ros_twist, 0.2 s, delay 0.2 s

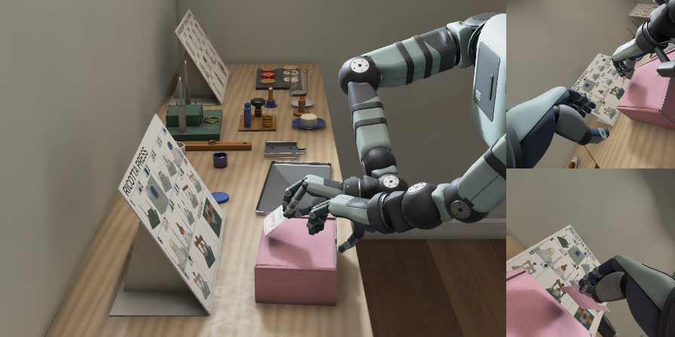R 506 91 1002, 75 -7 -66, 66 -5 75, 0, tips 12 35 104, 20 41 105, 3 45 105, -11 39 102. L 437 275 1046, 39 -27 -88, -71 51 -48, 40, tips 13 -13 105, 17 -65 106, 4 -66 105, -10 -66 102. Base. Camera 529 1389 1638, 3 -92 -39, -100 -3 -2

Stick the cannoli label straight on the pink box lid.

right_twist: {linear: {x: 0.014, y: -0.006, z: -0.007}, angular: {x: 0.01, y: 0.02, z: 0.00}}
right_gripper: {position: 0.000}
right_thumb: {thumb_x: 0.000, thumb_y: 0.000, thumb_z: 0.000}
right_index: {index_x: -0.002, index_y: -0.007, index_z: -0.004}
right_middle: {middle_x: 0.000, middle_y: 0.000, middle_z: 0.000}
right_ring: {ring_x: 0.000, ring_y: 0.000, ring_z: 0.000}
left_twist: {linear: {x: 0.014, y: -0.007, z: -0.004}, angular: {x: 0.01, y: 0.01, z: 0.00}}
left_gripper: {position: 0.040}
left_thumb: {thumb_x: 0.000, thumb_y: 0.000, thumb_z: 0.000}
left_index: {index_x: 0.000, index_y: 0.000, index_z: 0.000}
left_middle: {middle_x: 0.000, middle_y: 0.000, middle_z: 0.000}
left_ring: {ring_x: 0.000, ring_y: 0.000, ring_z: 0.000}
cmd_vel: {linear: {x: -0.001, y: 0.002}, angular: {z: 0.00}}
